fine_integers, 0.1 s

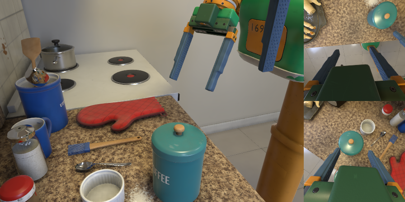R 392 115 245, 45 26 -86, 50 -87 0, 74. L 353 297 316, 0 0 -100, 0 -100 0, 80. Camera 587 486 411, -26 -85 -46, -96 29 -1
39209,11486,24456,-28027,-7504,-7778,7370,35325,29715,31582,31391,0,-31,8000

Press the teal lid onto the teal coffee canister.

38831,11123,24636,-28109,-7478,-7647,7370,35381,29780,31554,31397,1,-34,8000
